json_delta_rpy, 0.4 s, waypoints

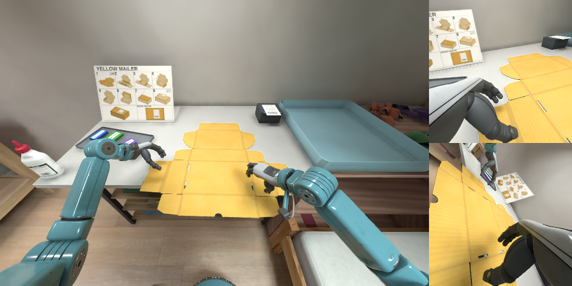R 434 -164 960, 26 -4 -96, 76 63 18, 66, tips 15 6 124, 21 87 126, 4 87 125. L 544 233 954, -5 -56 -83, -99 -7 10, 66, tips 15 -6 124, 21 -87 125, 4 -88 126. Base. Head 0 42. Camera 133 0 1429, 74 0 -67, 0 -100 0

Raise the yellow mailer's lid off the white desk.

{"right": {"position": {"x": -24.2, "y": 74.6, "z": 3.0}, "rotation": {"roll": -0.5, "pitch": -13.7, "yaw": 15.7}, "grip": 0.69, "thumb": {"thumb_x": 0.3, "thumb_y": -0.7, "thumb_z": 0.2}, "index": {"index_x": 0.0, "index_y": 0.3, "index_z": -0.2}, "middle": {"middle_x": 0.0, "middle_y": 0.2, "middle_z": 0.0}}, "left": {"position": {"x": 50.5, "y": -9.7, "z": 6.6}, "rotation": {"roll": -23.3, "pitch": 9.5, "yaw": 11.5}, "thumb": {"thumb_x": 0.2, "thumb_y": 0.7, "thumb_z": 0.0}, "index": {"index_x": 0.1, "index_y": 0.3, "index_z": 0.7}, "middle": {"middle_x": 0.2, "middle_y": -0.3, "middle_z": -0.4}}, "base": {"forward": 0.4, "left": 0.1, "turn_left": 0.0}, "head": {"pan": 0.1, "tilt": 0.1}}
